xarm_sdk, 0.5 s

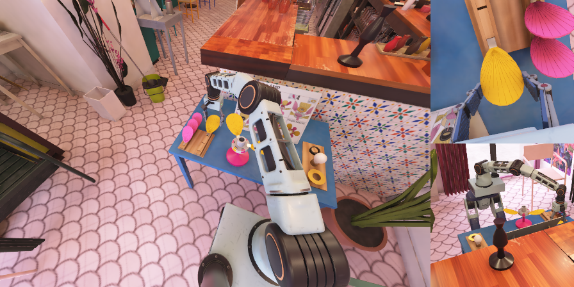R 572 398 60, -1 0 -100, 3 100 0, 88. Base. Camera -13 161 733, 53 20 -83, 36 -93 0
arm.set_servo_cartesian([572.4, 397.6, 60.2, 179.9, -0.8, 178.4])
arm.set_gripper_position(541)
base.move(0.0, 0.0, 0.0)

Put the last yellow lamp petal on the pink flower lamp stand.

arm.set_servo_cartesian([572.2, 397.7, 87.3, 179.8, -0.7, 178.4])
arm.set_gripper_position(504)
base.move(-0.3, -0.1, 0.0)
